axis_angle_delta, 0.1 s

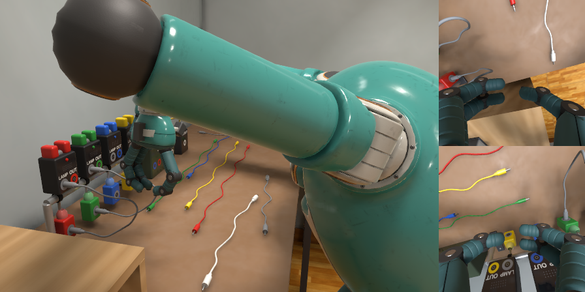R 541 -67 154, 8 0 -100, 24 97 2, 19, tips 0 -19 129, 12 18 130, -12 18 131. L 423 178 149, 6 14 -99, -93 36 -1, 19, tips 0 19 129, 12 -17 131, -12 -17 130. Base. Camera 147 709 414, 25 -92 -29, -97 -26 0

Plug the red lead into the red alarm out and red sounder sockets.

right position: -1.4 -5.3 -0.6; rotation: -0.07 -0.02 -1.00 7.0; gripper: 2.0; thumb: 0.0 0.0 0.0; index: 0.0 0.0 0.0; middle: 0.0 0.0 0.0
left position: -0.4 -1.3 -0.6; rotation: -0.05 0.19 0.98 2.5; gripper: 1.9; thumb: 0.0 0.0 0.0; index: 0.0 0.0 0.0; middle: 0.0 0.0 0.0
